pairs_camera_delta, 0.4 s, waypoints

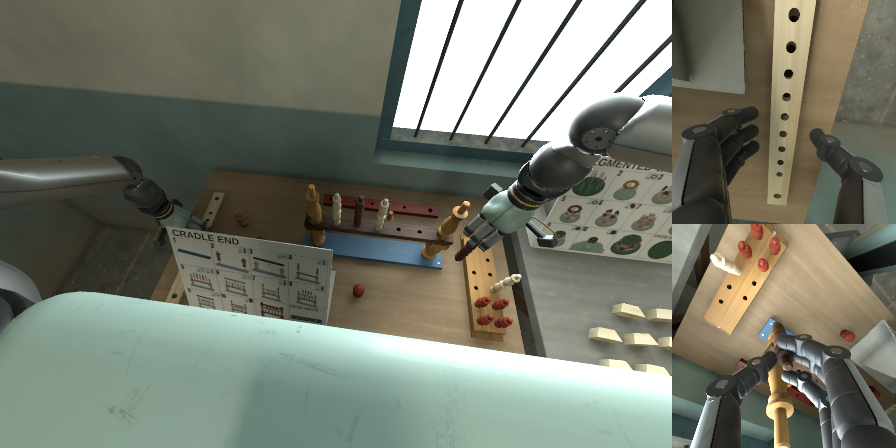R 337 31 606, -8 54 84, -82 44 -36, 18, tips 0 -17 145, 23 2 142, 0 19 147, -23 2 143. L -477 37 851, 4 50 87, -99 -9 10, 58, tips 0 39 145, 23 -37 146, 0 -37 147, -23 -36 147. Base. Head 8 60. Camera 1545, 0 -50 -87

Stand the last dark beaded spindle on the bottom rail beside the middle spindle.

R: position x=-104 y=-46 z=-29 rotation rx=-1.0 ry=-9.8 rz=-16.3 grip=-14 thumb thumb_x=+0 thumb_y=+6 thumb_z=-2 index index_x=+0 index_y=+0 index_z=+0 middle middle_x=+0 middle_y=-7 middle_z=-2 ring ring_x=+0 ring_y=+0 ring_z=+0 | L: position x=+0 y=+0 z=+0 grip=-1 thumb thumb_x=+0 thumb_y=+0 thumb_z=+0 index index_x=+0 index_y=+0 index_z=+0 middle middle_x=+0 middle_y=+0 middle_z=+0 ring ring_x=+0 ring_y=-1 ring_z=+0 | base forward=+0 left=+0 turn_left=+0.0
